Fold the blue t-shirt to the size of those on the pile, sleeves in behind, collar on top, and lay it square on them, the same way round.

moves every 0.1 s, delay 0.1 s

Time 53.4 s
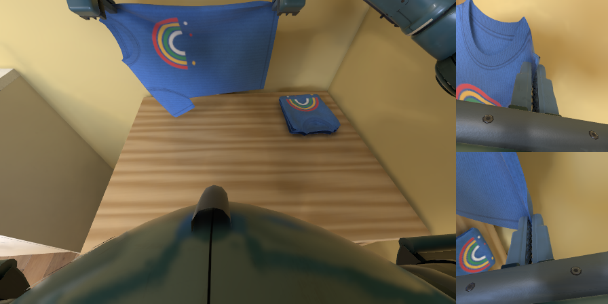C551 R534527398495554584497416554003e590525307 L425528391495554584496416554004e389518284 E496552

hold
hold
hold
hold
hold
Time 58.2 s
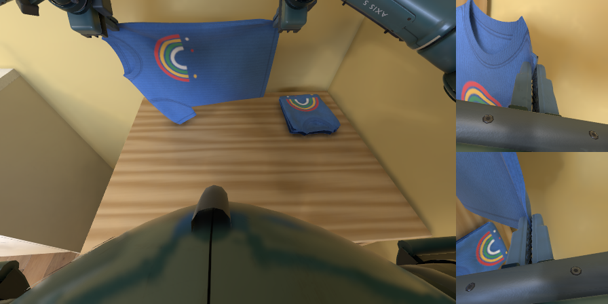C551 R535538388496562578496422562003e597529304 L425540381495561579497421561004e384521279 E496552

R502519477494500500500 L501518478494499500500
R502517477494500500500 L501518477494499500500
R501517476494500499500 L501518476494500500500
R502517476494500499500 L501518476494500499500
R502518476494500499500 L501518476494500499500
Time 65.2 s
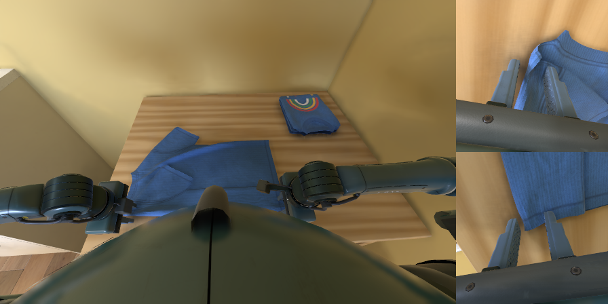C551 R541620294499599516494484598030e616559282 L431622288499599516494484599030e368542250 E496552

R500487498494500499500 L500487498494500499500
R500484500493500499500 L500485499493500499500
R500481505493500499500 L499481504493500500500
R500480509493500500500 L499479509493500500500
R499478515494500500500 L499476515494500500500
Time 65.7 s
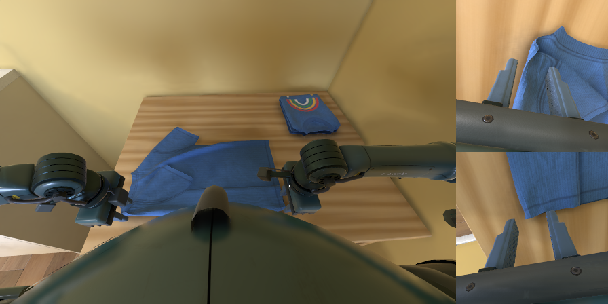C551 R541612295500600505494495600035e615555285 L431614289500600505494495600035e368539251 E496552

R499478519495500500500 L499478519495500499500
R499485514 L500485514
R499495506 L500494506499500500500
R500500501
hold
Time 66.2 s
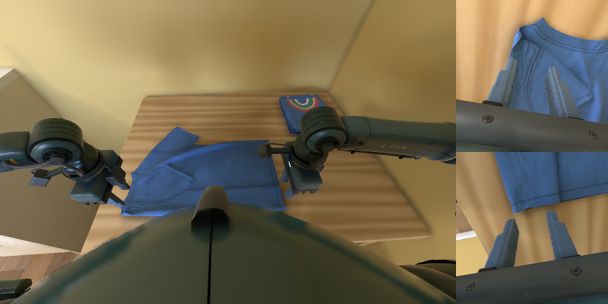C551 R540605301499600500494500600035e614552287 L431607294500600500494500600035e369538255 E496552

L500501500
hold
hold
L500501500
hold
L500501500
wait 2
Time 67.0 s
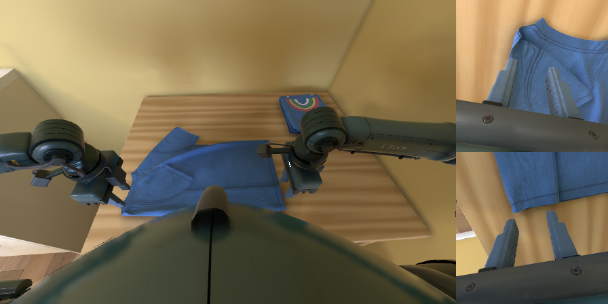C551 R540605301500600500494500600035e614552287 L431608294500600500494500600035e369538255 E496552

R500500504 L502500506
R499500510 L504500514
R498500517 L506499524e508496522
R498500521e494497507 L508499530
R498500524e493496508 L510499535
R498501527500499499500 L511499539
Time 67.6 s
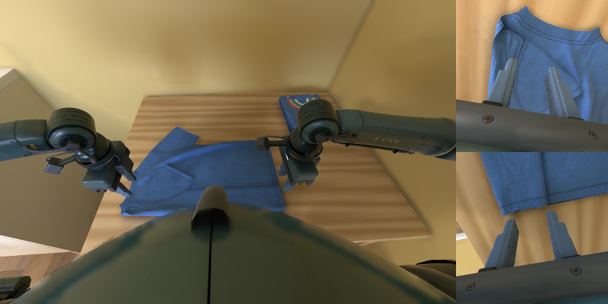C551 R540605308500600500494500600035e612551290 L434608305500600500494500600035e374536266 E496552

R498501528 L511499541
R498500528500500500500 L510499540
R498500528 L510499539500500500500
R497500528 L510499540
R497500528 L511500540
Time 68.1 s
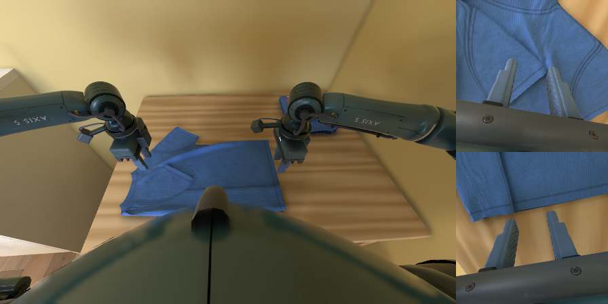C551 R539606323500600500494500600035e608551295 L439607326500600499494501600035e384537281 E496552

R498501527 L510501539
R498503527 L510502539
R498504528 L509504539
R498507528 L509507539
R498510527 L509510538
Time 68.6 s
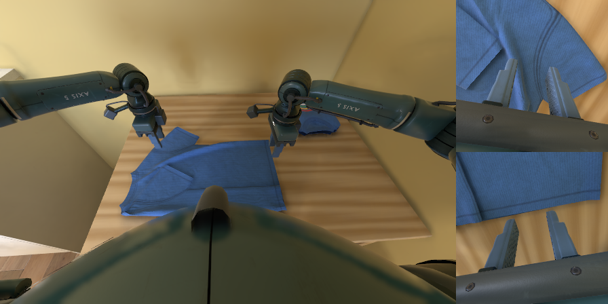C551 R538607337500600500494500600035e602552299 L444609346500600499494501600035e397539293 E496552

R498514527 L510513538
R498516527 L509515538
R498516525 L508515536
R499514522 L507514532
R499511517 L505511525
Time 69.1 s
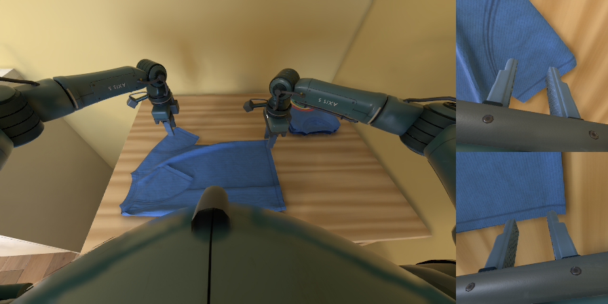C551 R537614351500600499494501600035e594554303 L449616365500600499494501600035e416545303 E496552

R499509512 L503509517
R499505506 L502505510
hold
hold
hold
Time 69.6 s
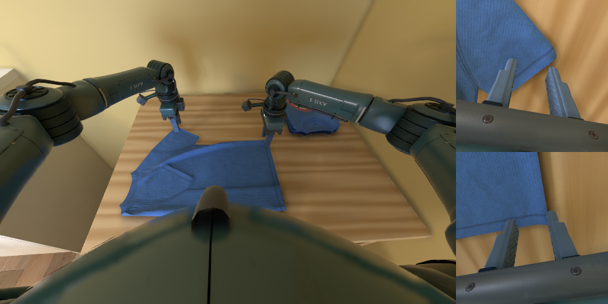C551 R536617355500600500494500600035e592555304 L450619372500600500494500600035e422547304 E496552

hold
hold
L499499500
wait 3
R500501500 L499500500
R500502500 L498502499
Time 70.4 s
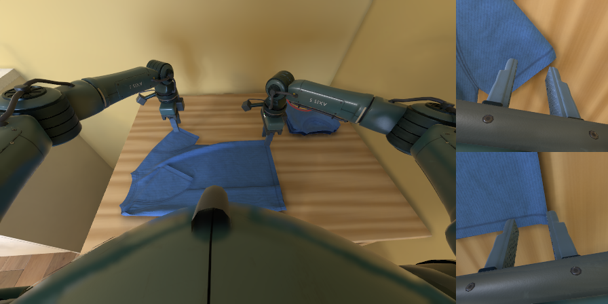C551 R536617355500600500494500600035e592555304 L450619372500600500494500600035e422547304 E496552

R500503499 L496504499
R500504499 L496505498
R501505499 L496505498
R501505499 L497505498
R500505499 L498505499
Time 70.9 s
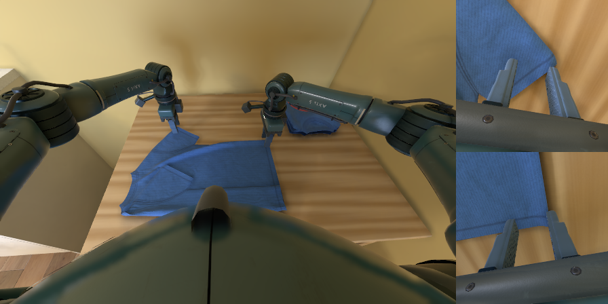C551 R537619355500600500494500600035e592556304 L448621371500600500494500600035e420548304 E496552

R500505499 L498505500
R500506499 L499506500500500499500
R500506500 L499506500
R500506500 L500506500
R500506500 L500506500
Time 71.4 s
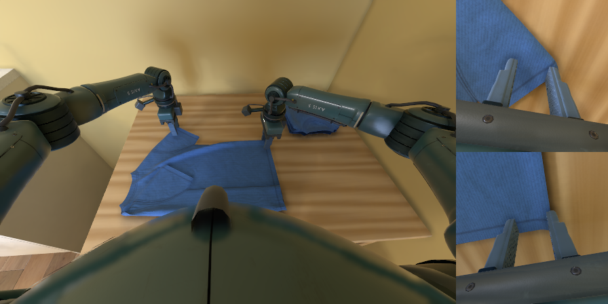C551 R537622354500600500494500600035e591557304 L447623371501600500494500600035e420549304 E496552

R500505500 L501505500
R500503500 L500503500
hold
hold
hold
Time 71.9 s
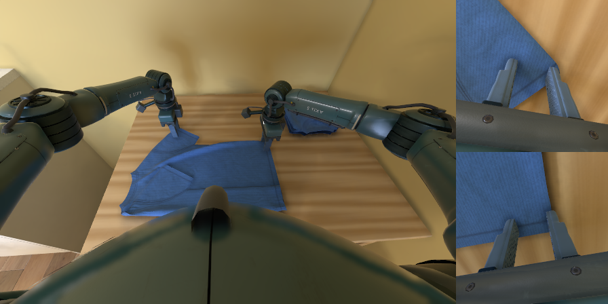C551 R537623354500600500494500600035e591558304 L447625371501600500494500600035e421550303 E496552

R500500500
R500501500 L500501500
R500503500 L500503500
R500504500 L500504500
R500504500 L500504500
R500504500 L500504500
hold
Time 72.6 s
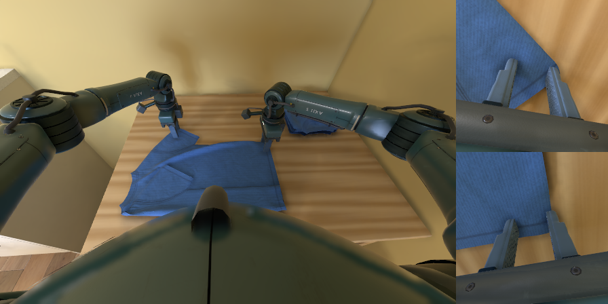C551 R537625355500600500494500600035e591559304 L447626371501600500494500600035e421551304 E496552

hold
L500504500
hold
hold
hold
R500504500499500500495 L500504500500500500494
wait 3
R500503500500500500494 L500504500500500500495
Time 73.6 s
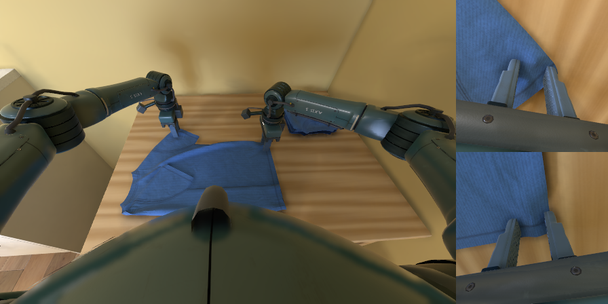C551 R537624355500600500494500600030e591559304 L447626371501600500494500600030e421551304 E496552

hold
hold
R501504500
R501504500500500500495 L500504500499500500495
hold
hold
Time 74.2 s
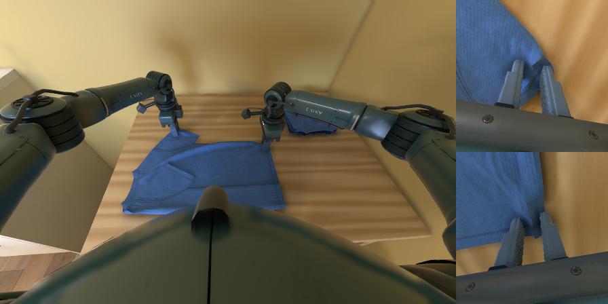C551 R537624355500600500494500600020e591559304 L447626371501600500494500600020e422551304 E496552

hold
R500504500500500500495 L500504500500500500494
hold
hold
hold
R500504500499500500492 L500505499500500500493
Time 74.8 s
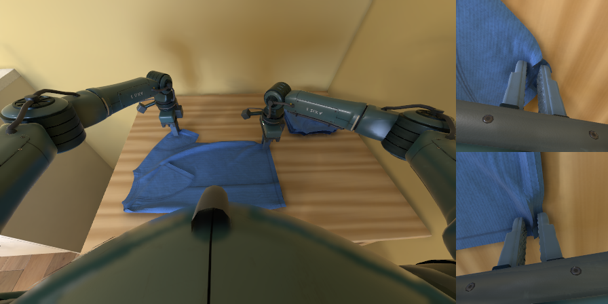C551 R537624355500600500493500600015e591559304 L447626371501600500494500600015e422551304 E496552

R500504500499500500492 L500504499500500500493
L499504500500500500495
hold
hold
hold
